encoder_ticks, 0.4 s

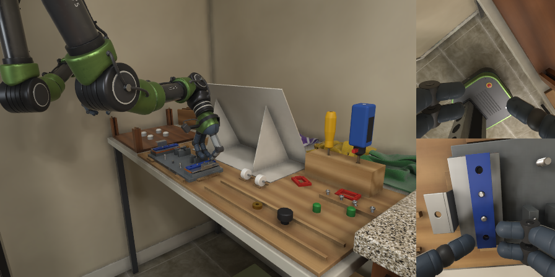R joints -27 17 73 -38 -108 -70, 515 -73 53, -1 -2 -100, 0 100 -2, 20, tips 0 -19 129, 12 18 131, -12 18 131. L joints 52 -8 121 43 -110 103, 327 423 159, 0 0 -100, 75 -66 0, 40, tips 0 29 129, 12 -28 131, -12 -28 131. Torso joints 739. Base. Camera 44 -775 366, 54 80 -28, 82 -57 -5
1742,2244,2875,1620,823,1257,20,0,-19,129,12,18,131,-12,18,131,2643,1954,3426,2536,801,3217,40,0,29,129,12,-28,131,-12,-28,131,739,0,0,2048

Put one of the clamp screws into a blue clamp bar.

1742,2240,2935,1608,779,1221,20,0,-19,129,12,19,130,-12,18,131,2643,1954,3426,2536,801,3217,40,0,29,129,12,-28,131,-12,-27,131,739,0,0,2048
